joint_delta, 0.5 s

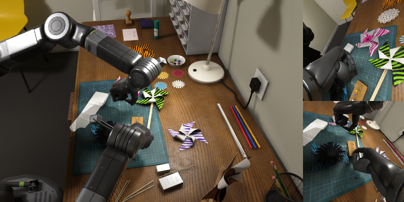R joints 100 45 -70 101 -86 64 -171, 566 -96 772, -19 18 -96, 67 75 0, 0, tips 33 78 94, 29 110 122, 5 40 64, -10 37 59, -22 38 55. L joints 134 -3 -127 54 128 -114 173, 584 82 797, 0 0 -100, 63 -78 0, 0, tips 17 -39 106, 19 -52 108, 7 -45 65, -10 -42 57, -22 -42 52. Torso joints 79. Camera 520 -628 1454, 16 72 -68, 98 -22 0

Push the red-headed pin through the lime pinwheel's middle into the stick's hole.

R502498499498499503502500t500500500i499499501m501501500r500500500l500500500 L532516536551429496406501t500497499i500504497m500500500r500500500l501501501
